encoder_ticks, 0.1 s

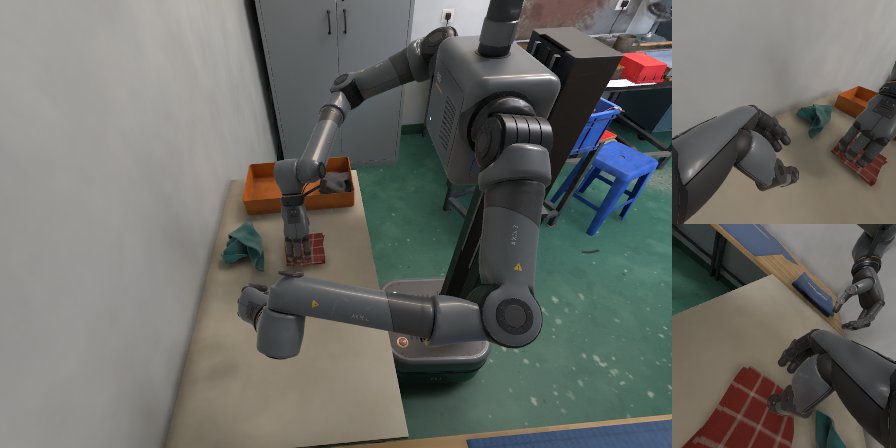R joints 59 30 -76 93 80 -46 -26, 488 107 64, 0 0 -100, -6 100 0, 44, tips 17 16 123, 26 77 125, 6 77 124, -15 77 121. L joints 7 57 -5 96 98 -62 0, 543 308 141, -19 -61 -77, -96 29 1, 34, tips 16 -21 124, 26 -72 124, 6 -72 125, -15 -72 121. Torso joints 713. Base. Camera 376 719 780, 2 -70 -71, -100 2 -4
2723,2384,1185,3105,2957,1523,1756,44,17,16,123,26,77,125,6,77,124,-15,77,121,2133,2693,1986,3145,3162,1344,2044,34,16,-21,124,26,-72,124,6,-72,125,-15,-72,121,713,0,0,2048

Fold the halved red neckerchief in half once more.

2717,2361,1175,3070,2955,1527,1743,44,17,16,123,26,77,125,6,77,124,-15,77,121,2134,2693,1986,3144,3162,1344,2043,33,17,-22,124,26,-71,124,6,-71,124,-15,-71,121,713,0,0,2048
